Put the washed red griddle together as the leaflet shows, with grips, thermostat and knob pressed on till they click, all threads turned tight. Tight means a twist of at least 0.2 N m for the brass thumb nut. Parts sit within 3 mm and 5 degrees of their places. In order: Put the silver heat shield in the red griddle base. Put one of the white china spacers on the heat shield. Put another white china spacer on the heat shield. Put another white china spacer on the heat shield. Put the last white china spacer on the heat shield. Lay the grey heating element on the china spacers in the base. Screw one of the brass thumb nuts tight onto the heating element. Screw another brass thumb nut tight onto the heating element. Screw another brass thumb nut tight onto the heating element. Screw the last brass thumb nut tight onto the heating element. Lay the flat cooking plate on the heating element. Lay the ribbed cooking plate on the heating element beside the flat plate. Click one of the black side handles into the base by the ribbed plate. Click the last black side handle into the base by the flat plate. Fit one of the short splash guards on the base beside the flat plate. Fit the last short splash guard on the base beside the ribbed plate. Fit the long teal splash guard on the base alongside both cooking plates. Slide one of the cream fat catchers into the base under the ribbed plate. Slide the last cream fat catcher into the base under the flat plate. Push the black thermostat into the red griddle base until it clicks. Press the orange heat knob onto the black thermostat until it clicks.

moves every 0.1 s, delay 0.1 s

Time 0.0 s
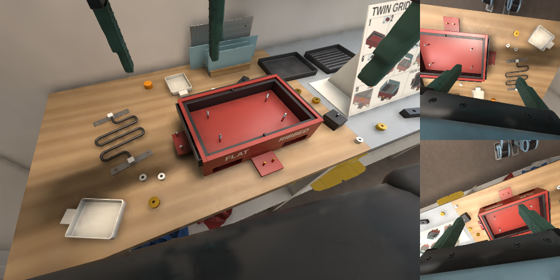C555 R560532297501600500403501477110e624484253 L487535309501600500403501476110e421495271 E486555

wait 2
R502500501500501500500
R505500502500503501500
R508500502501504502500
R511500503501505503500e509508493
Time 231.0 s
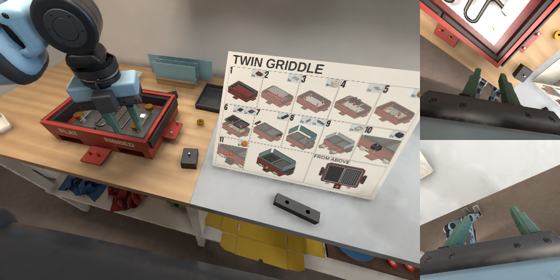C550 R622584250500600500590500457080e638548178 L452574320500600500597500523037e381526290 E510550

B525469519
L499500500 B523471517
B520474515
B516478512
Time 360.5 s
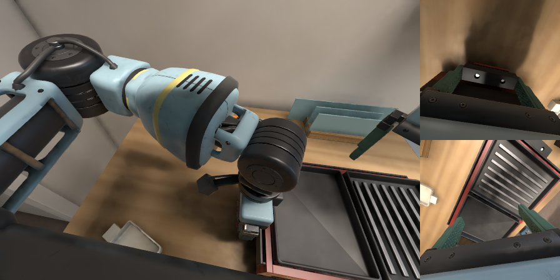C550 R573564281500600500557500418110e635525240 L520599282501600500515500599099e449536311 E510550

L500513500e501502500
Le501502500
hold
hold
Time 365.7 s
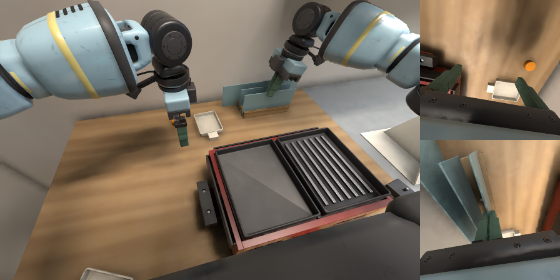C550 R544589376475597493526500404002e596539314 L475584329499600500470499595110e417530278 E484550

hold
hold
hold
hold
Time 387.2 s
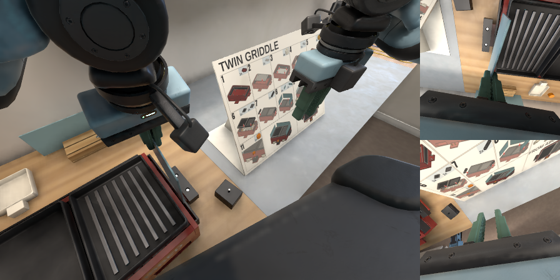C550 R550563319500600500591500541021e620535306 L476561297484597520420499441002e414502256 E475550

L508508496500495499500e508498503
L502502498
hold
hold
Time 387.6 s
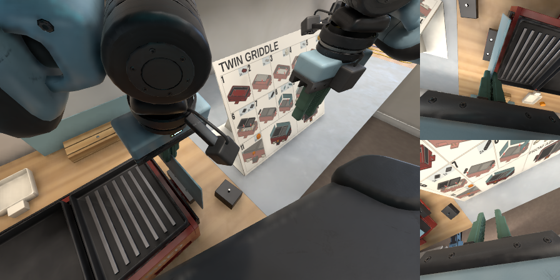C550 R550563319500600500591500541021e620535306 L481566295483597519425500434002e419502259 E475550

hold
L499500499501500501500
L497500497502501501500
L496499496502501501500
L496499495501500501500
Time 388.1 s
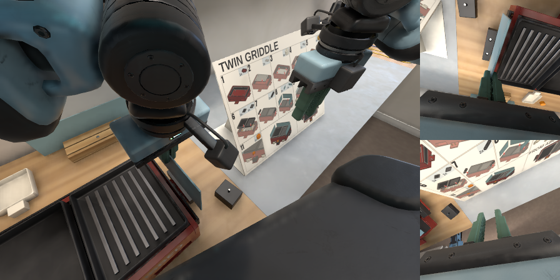C550 R550563319500600500591500541021e620535306 L480566295482596520425500434002e418502258 E475550

L497500495501500501500
L497500496502501501500
L497500497
L498502498501500501500
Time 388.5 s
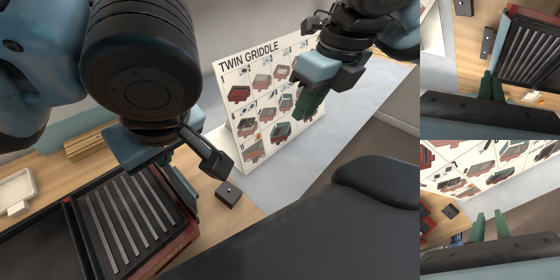C550 R550563319500600500591500541021e621535306 L479566293481596522424500434002e417501257 E475550

L499504499
L499504499501500501500
L498503497
L497501497
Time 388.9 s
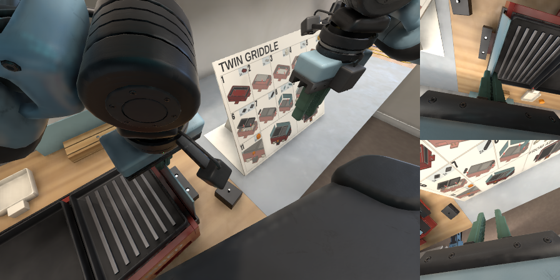C550 R550563319500600500591500541021e621535306 L478567292480595524424501435002e417501257 E475550

L498503498
L500504500
L502503499
L504501497
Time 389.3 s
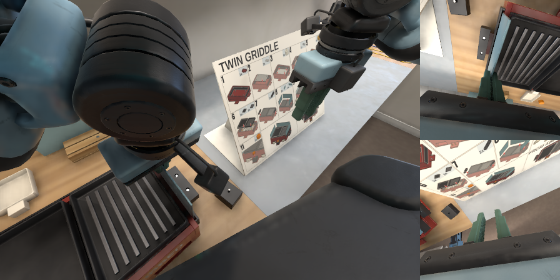C550 R550563319500600500591500541021e621535306 L477569291480595524424501435002e416501257 E475550

L503501497499500500500
L501502500498500498500
L499504501496500497500
L499505501496500497500
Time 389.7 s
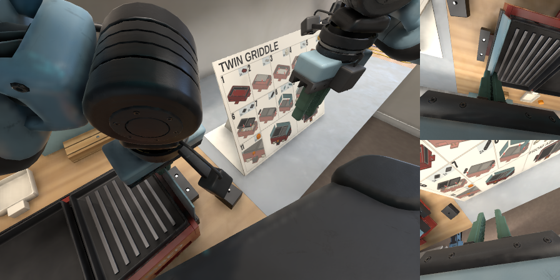C550 R550563319500600500591500541021e621535306 L478569291480595524424500435002e417502257 E475550

L499505501
L500505500
L500505500
L500506500
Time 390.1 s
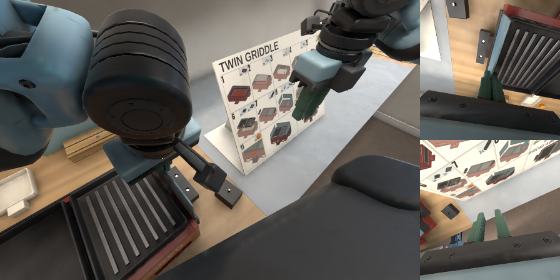C550 R550563319500600500591500541021e621535306 L477572291483596520424500435002e415504258 E475550

L501506500
L501505500500500499500
L500505500
L500505500
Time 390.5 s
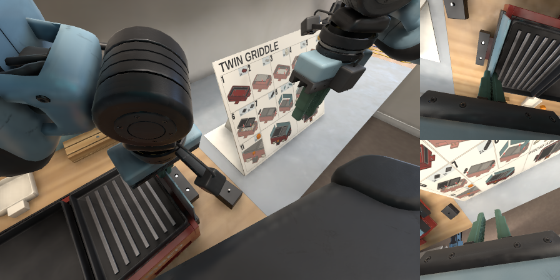C550 R550563319500600500591500541021e621535306 L478574292483596520424500435002e415505259 E475550

L500505500
L500504500
hold
hold
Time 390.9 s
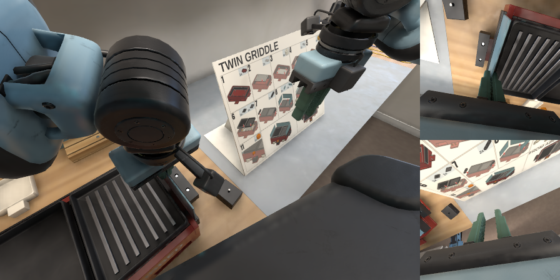C550 R550563319500600500591500541021e621535306 L477576292484597520424501435002e415507259 E475550

L500500500500500500500
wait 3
L500500500500500500519
hold
hold
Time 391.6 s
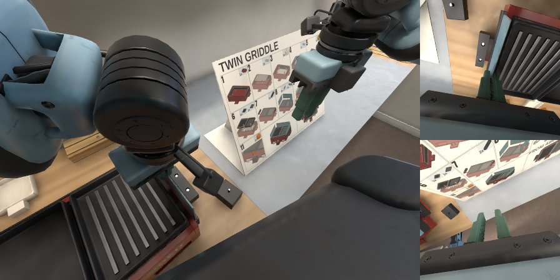C550 R550563319500600500591500541021e621535306 L477576292484597520424501435011e414507259 E475550

hold
hold
L500492500500500501500
L500481499
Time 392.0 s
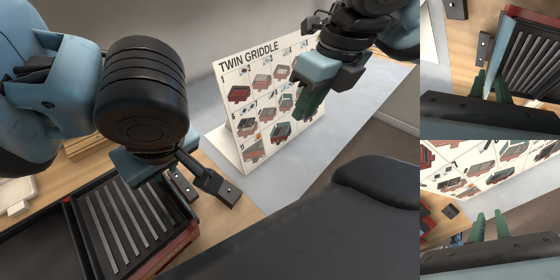C550 R550563319500600500591500541021e621535306 L477575292484597519424501435021e414507259 E475550

L501475499
L500476500
L500484500
hold
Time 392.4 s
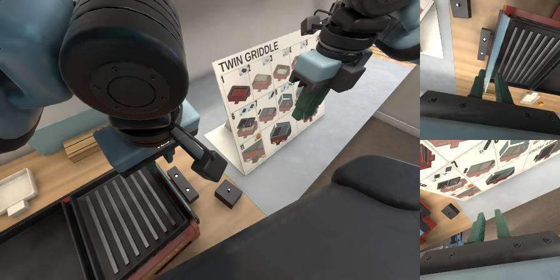C550 R550563319500600500591500541021e620535306 L477565292483597520424500435021e415503257 E475550

hold
hold
R500497500 L500497500501500500500
R500490500e497501503 L500490500e498503503
R500482499501500500500e495499505 L500482500e497504506
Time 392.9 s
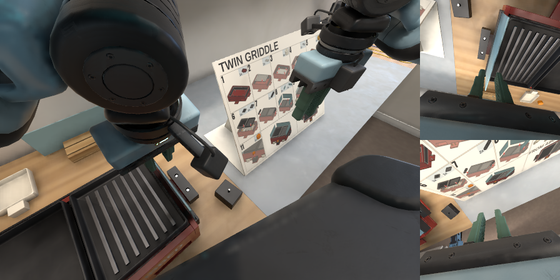C550 R550563319500600500591500541021e620535306 L478564291483597520424500435021e415502256 E475550

R499477500e494494505 L500476500501500500500e498499505
R500473500501500501500e493490504 L500473500e499493502
R500476500e496488501 L500476500e501490500
R500482499e498485499 L500482499500500501500e501489499
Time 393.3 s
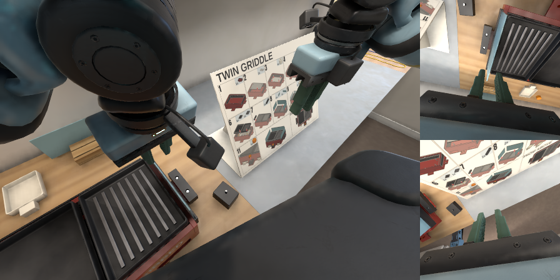C550 R549561322499600501591500541021e616541311 L476562294483596521424501435021e412510261 E475550

R500483500e499483497 L500483499e502490499
R500481500e499481496 L501481500e502489498
R500479500e500478495 L500479500e502487496
R500481500e500478495 L500481500e501491496
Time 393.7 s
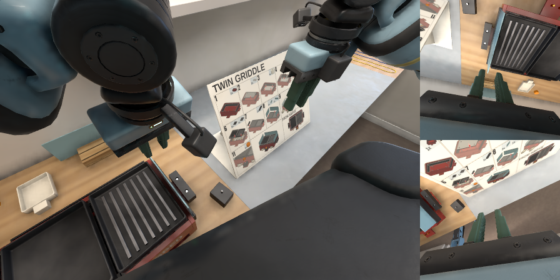C550 R547563326499600502591500541021e614544314 L474564298482596522424501435021e411515265 E475550

R500487500499500499500e499484495 L500487500499500499500e501498497
R499495501e500488494 L500496501e501505498
R499501501499500500500 L500502502499500499500e499508499
R500503501499500500500 Le500507501
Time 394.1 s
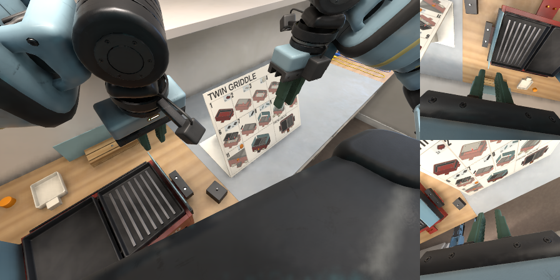C550 R544567333500600501591500541021e610546319 L471568305483596521424501435021e408524269 E475550

hold
hold
L500499499
L493501497500498499500e492495495
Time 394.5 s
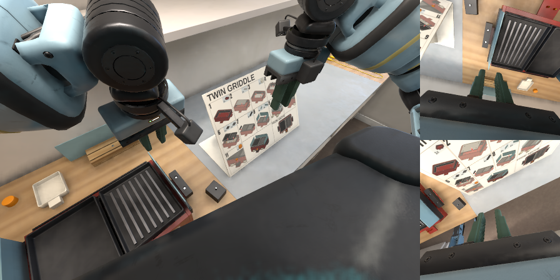C550 R543569334500600500591500541021e610547319 L471570306484597520424501435021e408526270 E475550

L482504493500494496500e479492486
L471507490500491492500e465501478
L464510489500489490500e457511472
L461513491500487489500
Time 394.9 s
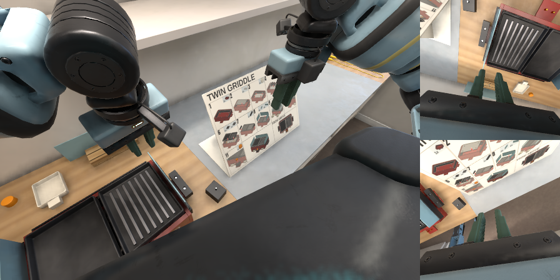C550 R543568334500600500591500541021e610547319 L464572303488597519430505429021e399525264 E475550

L461513494499486488500
L463514497499486488500
L465515500500487489500
L466514503500487489500e475524469
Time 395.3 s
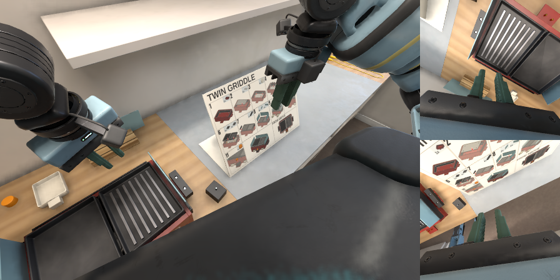C550 R543568334500600500591500541021e611547319 L447578300502598517448516416021e382534250 E475550

L467514506499487489500
L467515509499486489500
L469513513500486489500
L470514515500486488500
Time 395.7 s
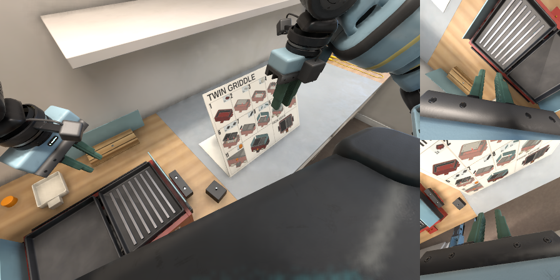C550 R543568333500600500591500541021e611547319 L432584302515597518470522407021e372543237 E475550

L472514518500487488500
L474513521500487489500
L475512523500487489500
R500500500 L476512525500486489500
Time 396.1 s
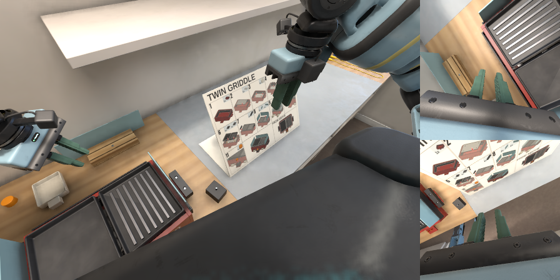C550 R543568333500600500591500541021e611547319 L419590310528593522493525403021e369550230 E475550

L478512527500486489500
L480512530500486489500e505508508
L481512532500487489500e507507512
L483512534500487489500
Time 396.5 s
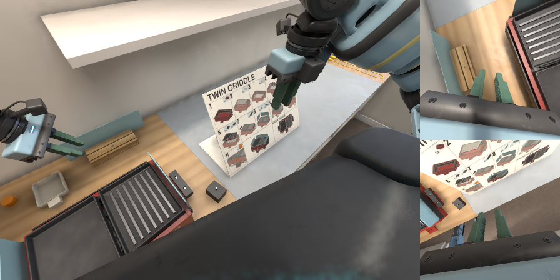C550 R543568333500600500591500541021e611547319 L409596322538588529519524405021e371555232 E475550

L486513536500486489500
L488512539500486489500
L490513541500486489500
L493515543500487489500
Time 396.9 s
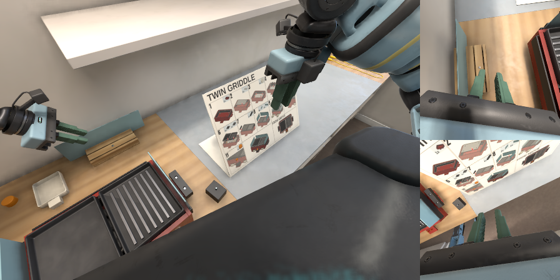C550 R543568334500600500591500541021e610547319 L402601338546581537541518411021e376560241 E475550

L496515544500487489500
L498514539500489491500
L500511530500492494500
L500506519501494496500
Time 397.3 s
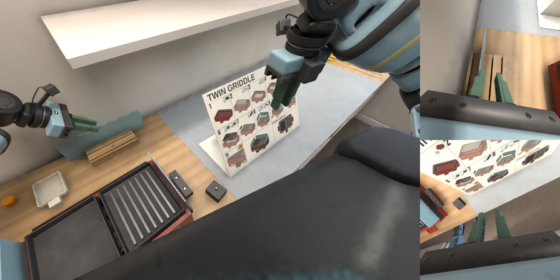C550 R543568334500600500591500541021e610547319 L399609356551573546559509420021e389564256 E475550

L501502508
hold
hold
hold
